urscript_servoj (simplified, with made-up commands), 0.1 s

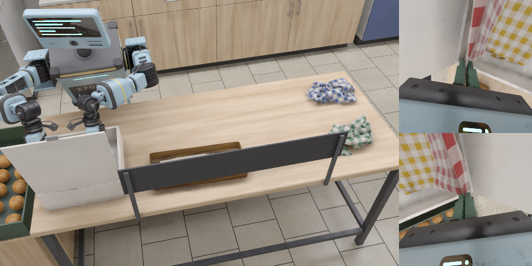R joints 134 33 -85 82 82 -88 -41, 654 -196 241, 42 1 -91, 91 -1 42, 2. L joints 139 9 -95 68 88 -82 -31, 654 25 229, 41 -1 -91, -91 1 -41, 4. Torso joints 363. Base. Camera 1764 268 1386, -69 12 -71, 20 98 -3
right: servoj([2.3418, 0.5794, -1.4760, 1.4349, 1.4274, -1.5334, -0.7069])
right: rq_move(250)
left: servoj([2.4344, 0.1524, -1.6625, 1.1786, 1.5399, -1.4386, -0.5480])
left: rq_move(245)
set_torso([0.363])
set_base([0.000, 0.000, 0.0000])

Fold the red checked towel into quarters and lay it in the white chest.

right: servoj([2.3186, 0.5595, -1.4964, 1.3875, 1.3958, -1.4906, -0.7333])
right: rq_move(255)
left: servoj([2.4075, 0.1273, -1.6861, 1.1182, 1.5212, -1.3966, -0.5800])
left: rq_move(255)
